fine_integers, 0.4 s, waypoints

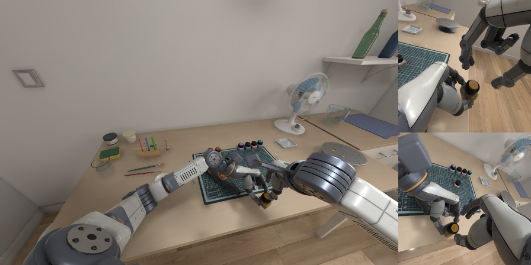R 440 -6 174, 2 2 -100, 98 18 2, 43, tips 15 18 124, 24 76 125, 6 76 125, -10 40 66, -21 39 59. L 446 2 100, -33 -71 -63, -91 42 1, 16, tips 14 -25 124, 15 -68 125, 7 -45 62, -10 -43 56, -22 -42 51. Camera 115 48 543, 70 45 -56, 54 -84 0
43958,-638,17359,20136,24100,361,4290,1504,1798,12440,2353,7594,12539,626,7583,12549,-1029,4021,6551,-2134,3939,5929,44576,170,10026,12540,-19501,5903,1629,1426,-2522,12408,1458,-6822,12498,651,-4480,6240,-1045,-4252,5567,-2202,-4173,5125

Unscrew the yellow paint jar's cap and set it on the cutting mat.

43794,-866,13498,20133,24107,361,4284,1506,1809,12389,2354,7557,12576,628,7524,12465,-1029,4021,6651,-2131,3839,5939,44574,170,10046,12539,-19501,5904,84,2008,-6323,10807,2226,-3132,10809,652,-4482,6232,-1067,-4279,5530,-2135,-4097,5195
